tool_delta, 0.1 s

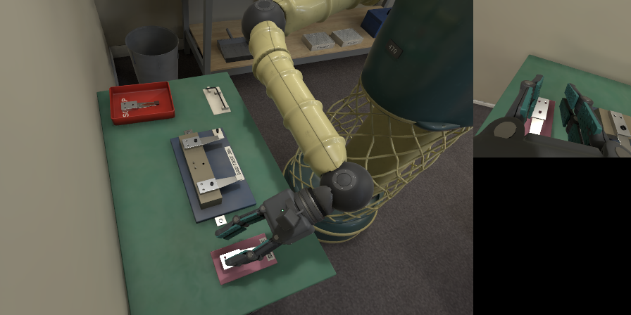R 51 518 161, -79 54 -30, -36 0 93, 42. Camera 605, 9 81 57, 99 -11 0

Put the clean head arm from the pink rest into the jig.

R491489503501500500500
